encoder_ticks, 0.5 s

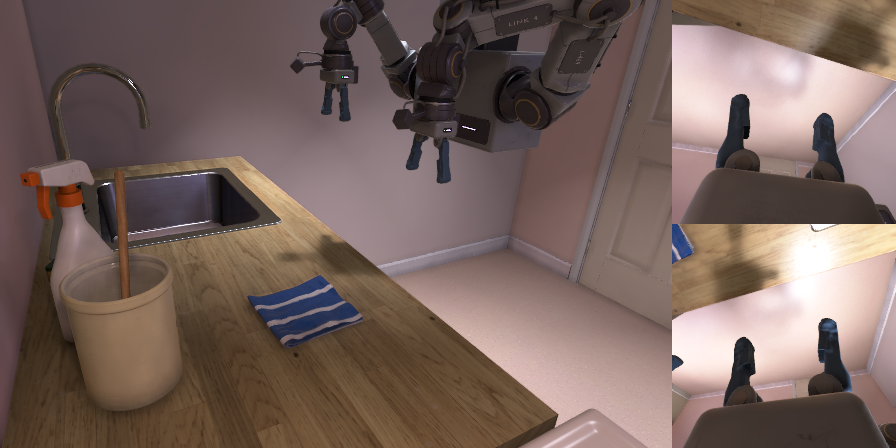R joints 141 4 63 90 68 -51 -7, 364 -47 285, 0 0 -100, 0 -100 0, 72. L joints 152 39 42 123 64 -36 -18, 324 231 226, 0 0 -100, 0 -100 0, 72. Torso joints 654. Base. Camera 828 817 440, -44 -81 -39, -88 47 3
3657,2099,2763,3075,2822,1467,1973,72,3779,2491,2527,3446,2778,1635,1848,72,654,0,0,2048

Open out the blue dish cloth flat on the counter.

3657,2097,2763,3074,2822,1466,1972,72,3779,2491,2527,3445,2779,1635,1846,72,654,49,87,2048
